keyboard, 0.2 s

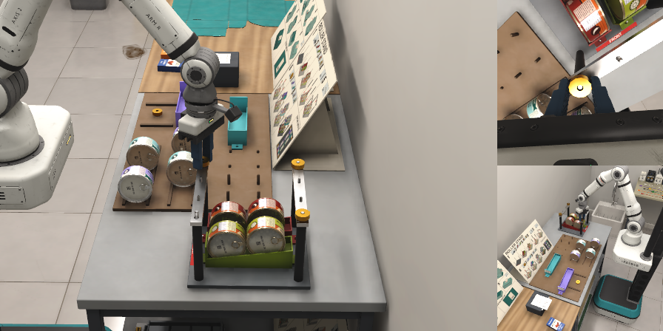R -95 854 1360, 0 100 0, -51 0 -86, 29. Base. Camera 1044, 0 54 84, 100 -1 0

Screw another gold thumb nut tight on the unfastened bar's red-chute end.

> e6 x6
